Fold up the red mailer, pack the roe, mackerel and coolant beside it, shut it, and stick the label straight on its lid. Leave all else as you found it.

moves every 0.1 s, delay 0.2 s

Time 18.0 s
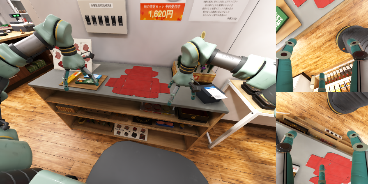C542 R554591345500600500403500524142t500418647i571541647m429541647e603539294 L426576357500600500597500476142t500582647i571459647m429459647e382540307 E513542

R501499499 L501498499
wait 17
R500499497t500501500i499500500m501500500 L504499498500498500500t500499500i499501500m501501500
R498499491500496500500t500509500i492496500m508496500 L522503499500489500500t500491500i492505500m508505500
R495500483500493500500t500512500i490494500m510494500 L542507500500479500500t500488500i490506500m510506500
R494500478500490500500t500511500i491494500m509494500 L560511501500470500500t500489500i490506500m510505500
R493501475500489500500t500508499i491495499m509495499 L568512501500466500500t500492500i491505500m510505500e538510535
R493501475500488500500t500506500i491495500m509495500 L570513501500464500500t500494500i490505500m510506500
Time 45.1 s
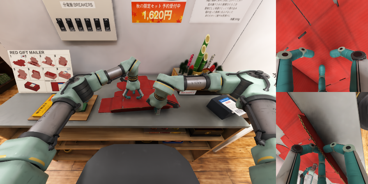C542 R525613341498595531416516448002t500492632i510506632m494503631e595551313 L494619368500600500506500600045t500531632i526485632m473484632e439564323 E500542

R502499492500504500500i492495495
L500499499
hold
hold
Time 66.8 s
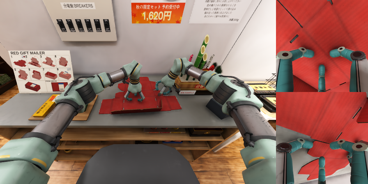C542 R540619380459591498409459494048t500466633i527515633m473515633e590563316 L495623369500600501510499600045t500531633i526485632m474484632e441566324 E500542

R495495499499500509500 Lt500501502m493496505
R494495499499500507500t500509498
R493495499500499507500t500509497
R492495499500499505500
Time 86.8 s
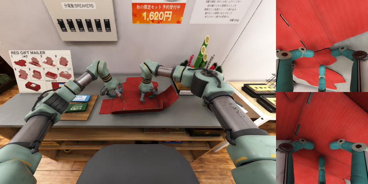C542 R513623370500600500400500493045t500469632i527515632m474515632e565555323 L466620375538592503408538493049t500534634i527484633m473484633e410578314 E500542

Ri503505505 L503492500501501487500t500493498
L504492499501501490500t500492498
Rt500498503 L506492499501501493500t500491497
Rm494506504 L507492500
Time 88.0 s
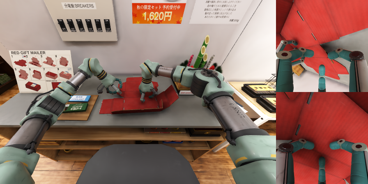C542 R514623371500600501400500493045t500469633i527515632m473516632e566555323 L468611376552585504415552494042t500524629i527484633m473484633e407579313 E500542

L489503498499500517500t500505505
L479516498499500518500t500506505
Ri504506504 L477527498499500515500t500505503
L485531499499500510500t500503500
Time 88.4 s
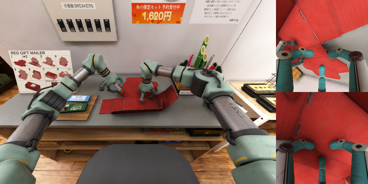C542 R513623370499600500400499493045t500470633i527515632m473516632e565555323 L468610375541591503409541494044t500527633i527484633m473484633e410574315 E500542

Rm494505504 L494529499499500506500t500502499
Rt500496502 L500520500t500501498
Rt500496503i505506505 L502511500500500502500t500500499
hold
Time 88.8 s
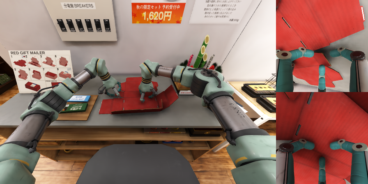C542 R513623370500600501400500493045t500470633i527516632m473516632e565555323 L463619375530595502405530493047t500531634i527484633m473484633e409574315 E500542

Rt500496503
Rm493504505
hold
Rt500495503 L504500500
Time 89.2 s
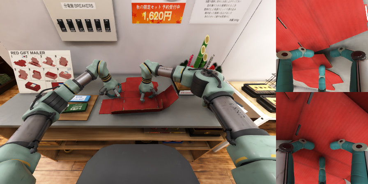C542 R513623370499600501400499493046t500470632i527515632m473516632e565555323 L464621375529596502405529493047t500531633i527484633m473484633e410575315 E500542

Ri505507505 L509500501500500501500
L516500501500500502500
L520500502
Rt500496502 L521495502
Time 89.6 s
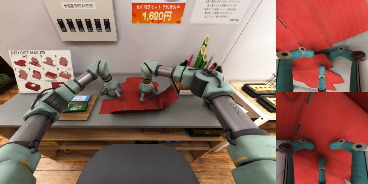C542 R513623370499600501400499493046t500469632i527515632m473516632e565555323 L465621375529596502404529494047t500531633i527484633m473484633e411575315 E500542

L518486501
L517477503500500498500
L518472505500500493500
Rt500497503i506508506 L522473508500500489500
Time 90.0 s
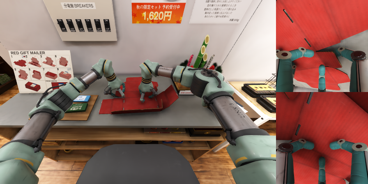C542 R513623370499600501400499493046t500469632i527515632m473516632e565555323 L471618376528596502404528493047t500531633i527484633m473484633e415573317 E500542

L525477509501500486500
L528483509501500485500
L531491506501500484500
Rt500497502m492504505 L531498504501500486500
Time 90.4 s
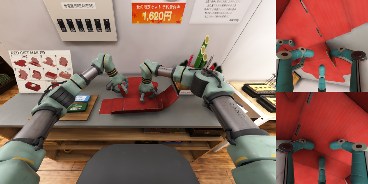C542 R513623370499600501400499493046t500469632i527515632m473516632e565555323 L479611378540592503408540494047t500532633i527484633m473484633e419572319 E500542

L529506503501500489500t500499499
Ri506509506 L526511502501500493500
Rt500498502 L521514502501500496500t500499499
L516516501
